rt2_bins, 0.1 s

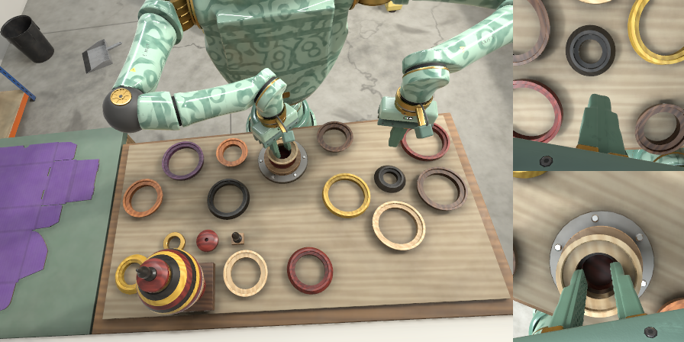R 356 -11 941, 17 12 -98, 58 -82 0, 27. L 391 263 990, 14 -3 -99, -26 -97 -1, 0. Base. Camera 771 -21 1679, -43 -8 -90, 5 99 -11

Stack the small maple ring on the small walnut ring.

0 128 128 127 128 128 128 216 128 128 128 128 128 128 254 128 128 128
